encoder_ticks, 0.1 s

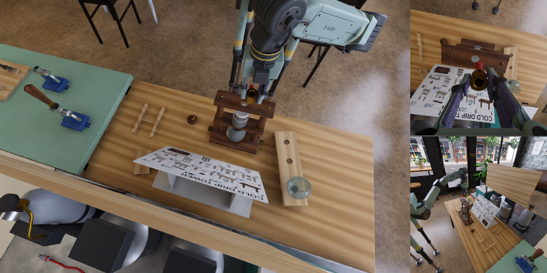R joints -51 115 62 90 63 115 118, 675 -1 371, 2 1 -100, -17 98 0, 33. Torso joints 582. Base. Camera 1025 -12 843, -36 -15 -92, -31 95 -3
1467,3355,2748,3075,2767,3358,3394,33,582,0,0,2048

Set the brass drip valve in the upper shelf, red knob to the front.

1461,3337,2729,3134,2750,3354,3431,24,581,0,0,2048
